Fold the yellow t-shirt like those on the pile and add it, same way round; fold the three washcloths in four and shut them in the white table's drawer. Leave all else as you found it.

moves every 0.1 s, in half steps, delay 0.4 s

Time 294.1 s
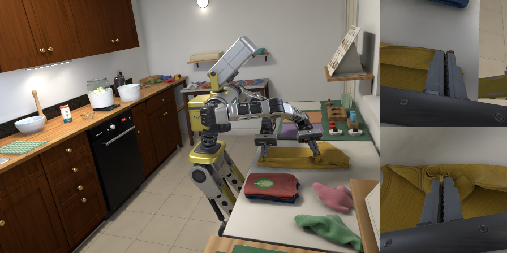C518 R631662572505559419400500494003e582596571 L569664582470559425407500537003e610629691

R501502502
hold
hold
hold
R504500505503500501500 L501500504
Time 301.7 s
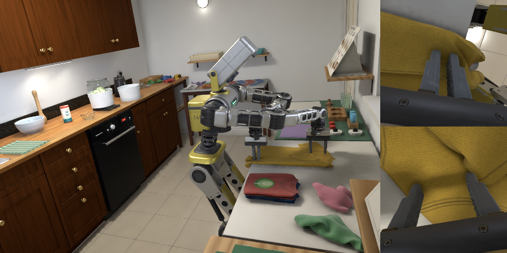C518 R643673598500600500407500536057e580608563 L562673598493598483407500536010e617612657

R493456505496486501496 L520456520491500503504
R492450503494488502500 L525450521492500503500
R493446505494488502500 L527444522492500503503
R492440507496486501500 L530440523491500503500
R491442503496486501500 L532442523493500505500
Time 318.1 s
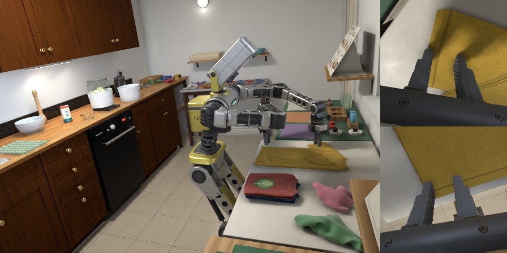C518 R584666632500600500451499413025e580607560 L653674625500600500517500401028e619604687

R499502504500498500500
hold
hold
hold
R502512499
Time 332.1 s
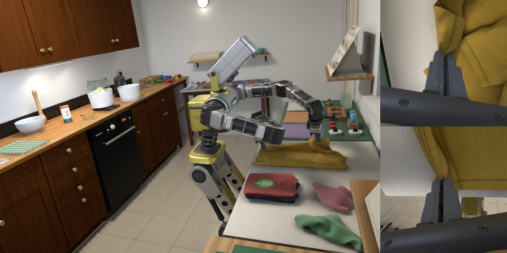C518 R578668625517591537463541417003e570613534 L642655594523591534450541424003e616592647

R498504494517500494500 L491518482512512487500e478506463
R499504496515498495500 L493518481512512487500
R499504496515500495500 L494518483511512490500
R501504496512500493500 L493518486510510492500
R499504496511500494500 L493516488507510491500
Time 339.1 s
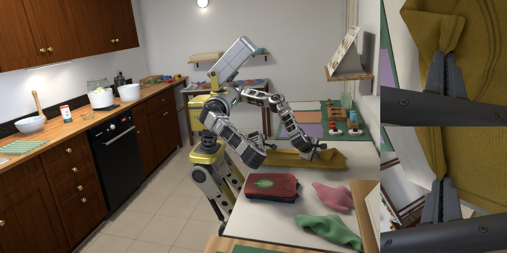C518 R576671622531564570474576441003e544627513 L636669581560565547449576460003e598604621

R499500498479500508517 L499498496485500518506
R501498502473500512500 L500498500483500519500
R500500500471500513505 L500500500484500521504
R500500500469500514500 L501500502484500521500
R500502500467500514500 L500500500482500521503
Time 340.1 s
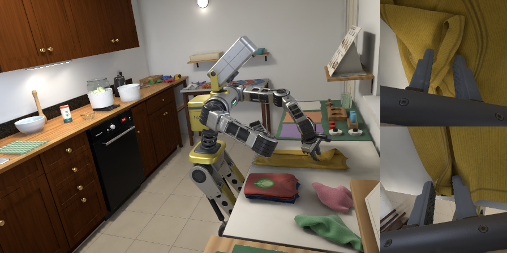C518 R575671619520586547466551421024e559618521 L634669578535589528430545445026e608601632

R495502493474500510500 L496504495485500518500
R495502487480500509500 L492504490487498517500
R494502483484500508500 L488502485488498515500
R492502479483500506500 L485504482490500512500
R492502477485500505500 L484502480490500512500
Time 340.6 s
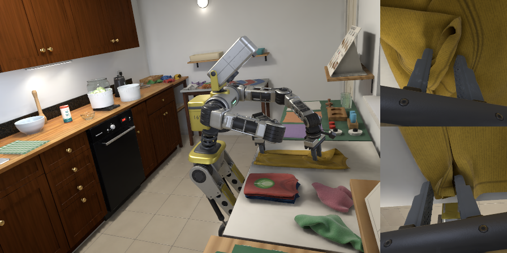C518 R575672618509598519461521410029e571611536 L634670578515598512423520439029e613602641

R492500477491500503500 L482502479493500509500
R492500477494500502500 L481500477
R489500476 L480500475
R489500476 L480500475
R491500476 L483500483
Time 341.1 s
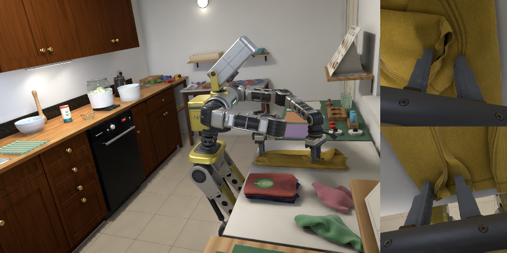C518 R573672613501600502460502408029e574608541 L630671574501600502422502438029e613605642

R491498476500502500500 L486498490500502500500
R493490475500506500500 L487488498500504500500
R496480476500510500500 L487472505500506500500
R496468476500512500500e489474474 L490456512500508500500e516468520
R495456474500512500500 L491442516500508500500
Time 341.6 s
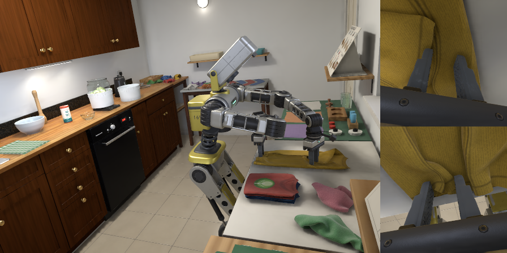C518 R570672607500600500460500408029e572607536 L625671568500600500422500438029e611605637

R497446475500512500500 L491432522500506500500
R500444477500510500500 L493430526501506502500
R499466485501506502500 L496456518
R500490494 L498486507500502500500
hold
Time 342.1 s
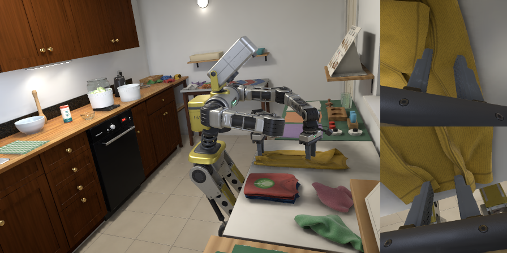C518 R569667601501600500453500412029e569602528 L622664569500600500419500442029e613600641

hold
R501500496500514500500 L526500514497494497500
R503500490501526502500 L549502529493488494500
R504502488503528501500 L558502536492484495500
R502502489503528501500 L555504533491484493492
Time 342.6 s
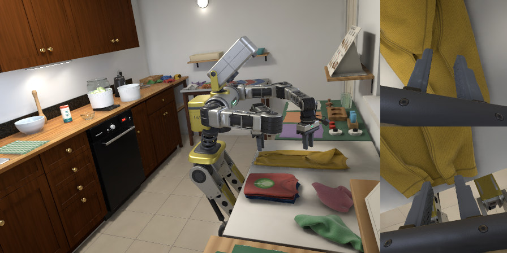C518 R568657597500600501448500415029e566598524 L621653573500600500416500445029e616595645

R500502489503530503500 L554504531493486492500
R501504491503532503500 L553506529493486492500e508498533
R501506491503532503500 L551506528493484492500e506498534
R501504491503530503500 L548506527492484490500e507500530
R502504493503532501500 L547508523490484491500
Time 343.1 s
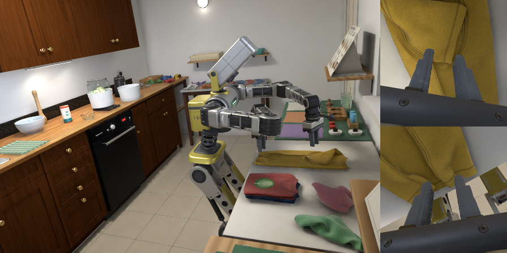C518 R569658595499600502434501425029e564599521 L631653579504600495422500438027e619596654

R500504494503532501507 L545508520490484491491
R498506494503532503500 L540508517491484493500
R498508494503534503500 L538510516493484492500
R499508496505534502500 L539514513495488491500
R497508497506536500500 L538520512495492493500
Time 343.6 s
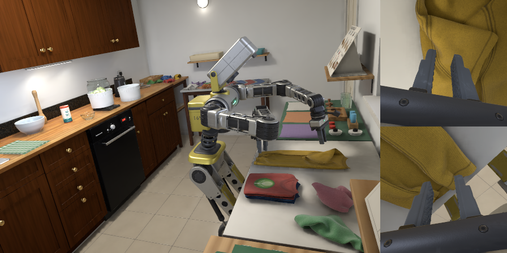C518 R569659592498600505413501451029e560601518 L646655587514598488433501426021e620596663

R495510498506536500500 L535524508495492493500
R496512499507536502500e482508485 L532526505495492493500
R496512499509536501500 L523528504495492493500
R496512499508536499500 L515526501496494495500
R496512499506528500500 L505522496499496496500
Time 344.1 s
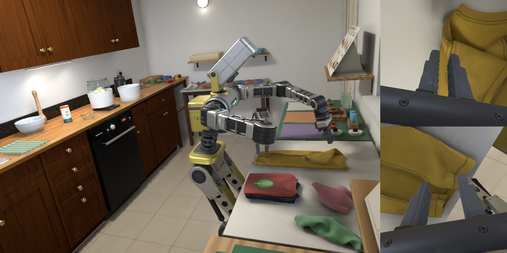C518 R569661591499599510402501481036e556604514 L657658591523596484443500418012e621599668

R494510500504520501500 L498518490
R496510499504516499500 L491518480
R496510501504516499500 L488518473
R496510501504516499500 L485516469
R496508501504516499500 L485514469
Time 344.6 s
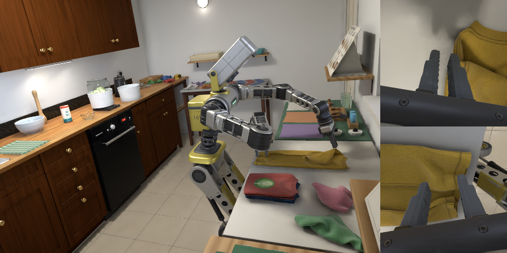C518 R567664591503598517401500513036e551607511 L663665592528594483448500415012e620602668

R496506501504514499500 L487512475
R496506501504514499500 L489508481
R498504501504512499500 L490502489501504502500
R497502499502508499500 L490494497501508504500
L486476503504514505500
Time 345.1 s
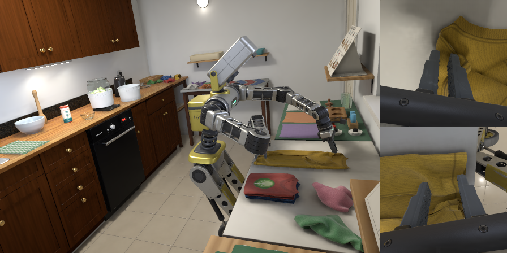C518 R566667591507598520404501529036e548610509 L659670585529594483448500415012e619605661

L483458506505518507500e506470511
L479442508505518507500
L479440508505516507500
L487462505504510505500
L496486501
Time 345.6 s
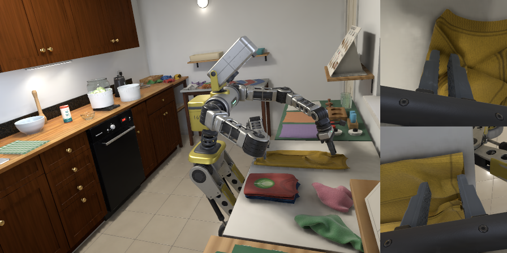C518 R566667591509597521407501537036e546612508 L656669582526595482443500418012e619605659

hold
hold
L489502506500506500500
L478502510500510500500
L473500512498512501500
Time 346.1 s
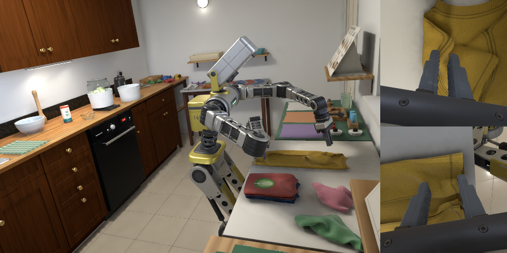C518 R566667591509597521407501537036e546612508 L652657584519597483434500425012e620598662

L471500513498514501500
L467500514500516500500
L465500515500516500500
L459500517500518500500
L456500518500520500509
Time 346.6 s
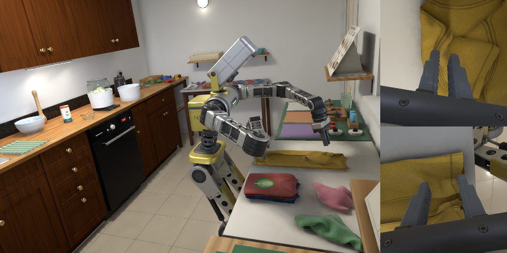C518 R566667591509597521407501537036e546612508 L649658585518597482430500428012e621598665

L450500520498524501500e500494534
L446500522498526501500
L441500526500528500500
L437502525500530500500
L433502527498530501500
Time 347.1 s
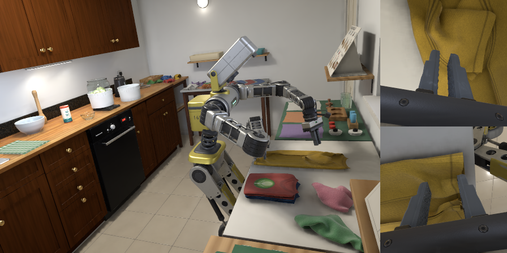C518 R566667591509597521407501537036e546612508 L638657590515596478419500442022e621599673

L431500527498532501510
L431500527500534500500
L430500525500534500500e496494523
L430500525498532501500e495492521
L432500525498532501504
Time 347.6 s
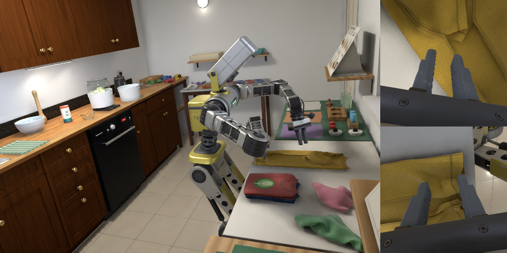C518 R566667591509597521407501537036e546612508 L621658597509596473406499466021e620598683

L435504526500530500500
L438506523500528500500
L442510521500526500500
L447514517500522500500
L450518516500520500500
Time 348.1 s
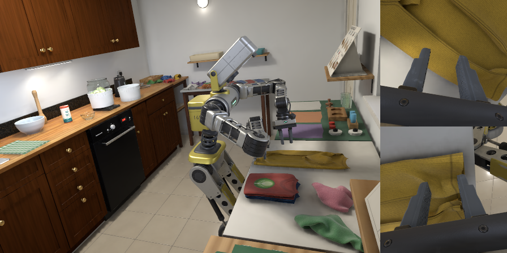C518 R566667591509597521407501537036e546612508 L603657604501596471400500496035e619598691

L454520513501518502500
L459520511501516502500
L465520510500514500500
L469518509500514500500
L471516508500512500500
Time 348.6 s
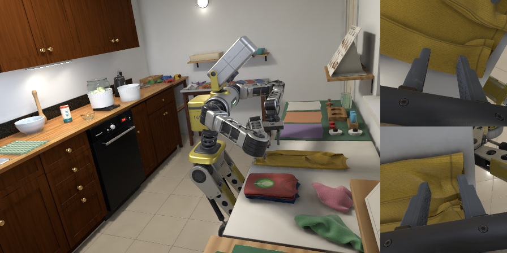C518 R566667591509597521407501537036e546612508 L587661610495596471402500519035e618601692

L475514507500510500500
L477512506500510500500
L486508503
hold
hold
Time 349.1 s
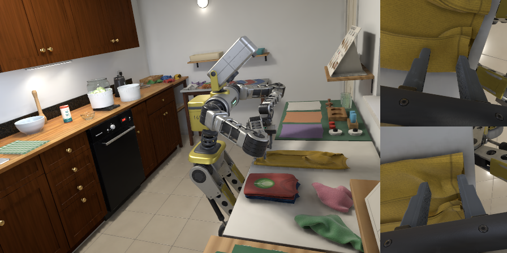C518 R566667591509597521407501537036e546612508 L578666613490596472405500533035e618605691

hold
R498510501 L501510502
R496522501503500501500 L501520502e501502502
R496526501 L501524502e499504498
R496522499 L500522500e497512499
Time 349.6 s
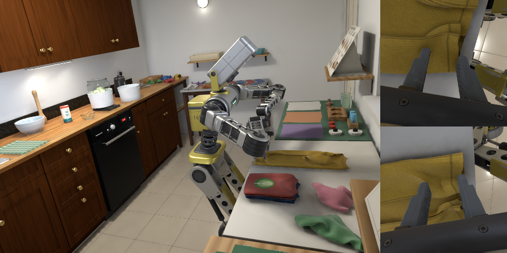C518 R566667591509597521407501537036e546612508 L575668614489596472407500537035e618606690

R497514499 L500514500
hold
hold
hold
R501502502
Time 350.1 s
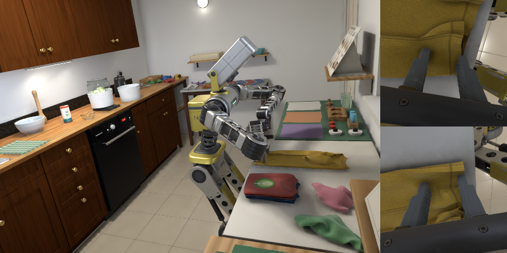C518 R565672591509597522407500537036e544615508 L575672614489596473407500537035e618608690

L500502500
R501504502 L500504500
R501506502 L499506498
hold
R500504500
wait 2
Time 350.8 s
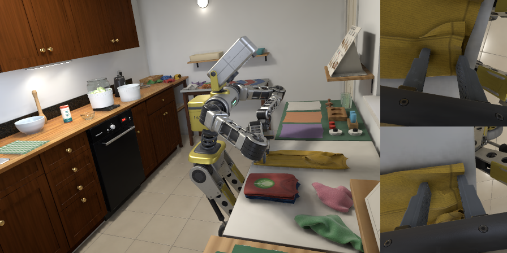C518 R565673591509597522407500537036e544615508 L575673614489596472407500537035e618608690

R502504499500500500494 L502502499501500502495
R504504499 L504504499
R506504498500500500494 L506504498500500500494
R509506497 L506504498
R509504497500500500494 L508504497500500500494
R509504497 L509504497
R509506497500502500494 L508504497500500500494
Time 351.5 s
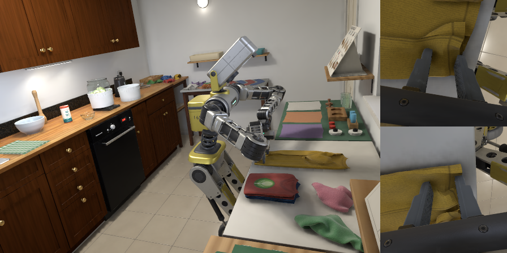C518 R565673591509597523407500537030e544616509 L575673614489596473407500537030e618608690

R509504497 L508504497
R507504495500500500494 L508504497502498499494
R509506495500500500494 L509506497502498499494
hold
R506506498 L506504498
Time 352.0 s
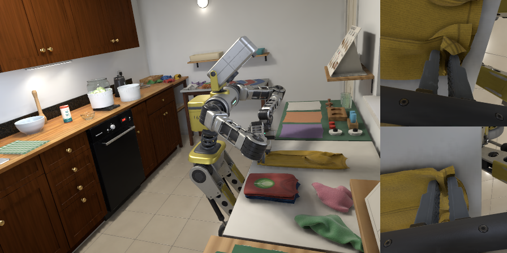C518 R567673591509597523407500537013e544615508 L577673613489595472407500537012e618608690

L504504499500500500495
R503506497500500500490
hold
hold
R501504497499500503500 L503502501501500502500
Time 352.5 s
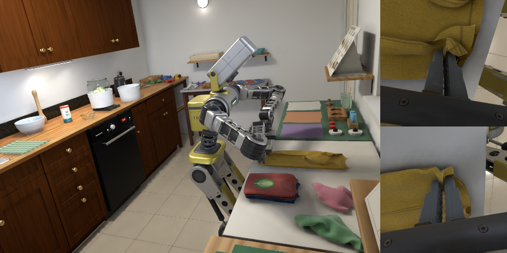C518 R568673590508597523407499537006e544615508 L578673613489596473407500536004e618608690

R501500496499500504500 L503500503504502505500
R498498494500498506500 L502496506505502507500
R497494492500498506500 L500494506505502507500
R498490494501498508500 L500490506507502506500
R496486495499498509500 L498488507507504506500
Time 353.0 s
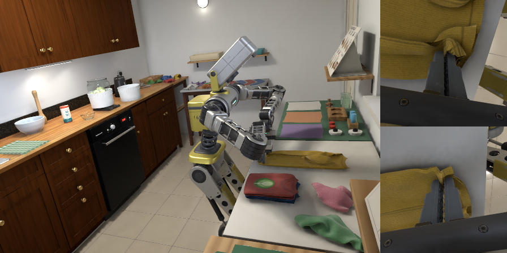C518 R568673590508597524407498537004e544615508 L578673613489596473407499536002e618608690

R493484494500498511500 L497484510507504508500
R492480495502496512500 L496480512508504510500
R491476493504496516500 L494476513509504514500
R485472495502496518500 L490474514512506515500
R474468499504496522500 L482468520513506519500
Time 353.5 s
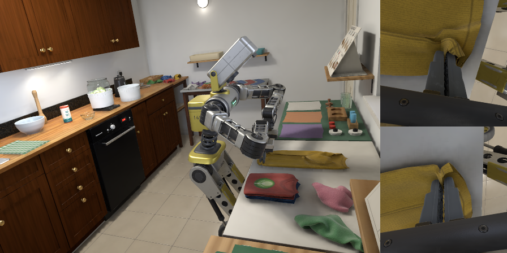C518 R567671589501597524407492535004e544613507 L578671614482596478408492538002e618605691

R465462502505496526500 L471462526515506522500
R459458504506494528500 L467458527516506522500
R459456504507494525500 L468456524516506522500
R468458505506496521500 L473456518513504519500
R478460504504496518500 L481458513508504516500
